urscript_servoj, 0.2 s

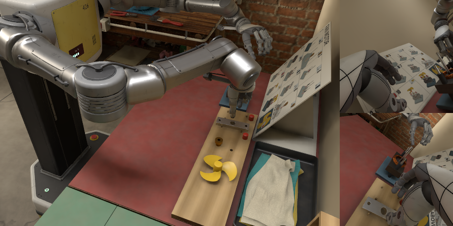R joints 84 40 -72 85 110 -57 -33, 684 -3 89, 0 1 -100, 2 100 1, 41, tips 14 22 134, 25 80 136, 7 80 135, -11 44 71. L joints 26 68 -18 102 125 -27 -44, 690 326 120, 45 -58 -69, -54 43 -72, 39, tips 14 -23 134, 25 -79 136, 7 -79 135, -11 -80 132. Torso joints 565. Base. Camera 785 -778 677, -30 72 -63, 92 39 1
servoj([1.4589, 0.7038, -1.2602, 1.4918, 1.9245, -0.9909, -0.5802]) # right
rq_move(153) # right
set_thumb([0.014, 0.022, 0.134]) # right
set_index([0.025, 0.080, 0.136]) # right
set_middle([0.007, 0.080, 0.135]) # right
set_ring([-0.011, 0.044, 0.071]) # right
servoj([0.4453, 1.1879, -0.3105, 1.7728, 2.1730, -0.4781, -0.7624]) # left
rq_move(158) # left
set_thumb([0.014, -0.023, 0.134]) # left
set_index([0.025, -0.079, 0.136]) # left
set_middle([0.007, -0.079, 0.135]) # left
set_ring([-0.011, -0.080, 0.132]) # left
set_torso([0.565])
set_base([0.000, 0.000, 0.0000])

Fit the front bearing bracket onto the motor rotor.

servoj([1.4334, 0.6769, -1.2477, 1.4494, 1.9401, -1.0300, -0.6814]) # right
set_thumb([0.014, 0.023, 0.134]) # right
set_index([0.025, 0.080, 0.135]) # right
servoj([0.4428, 1.1852, -0.3099, 1.7719, 2.1731, -0.4789, -0.7655]) # left
set_torso([0.567])
set_base([0.000, 0.000, 0.0003])
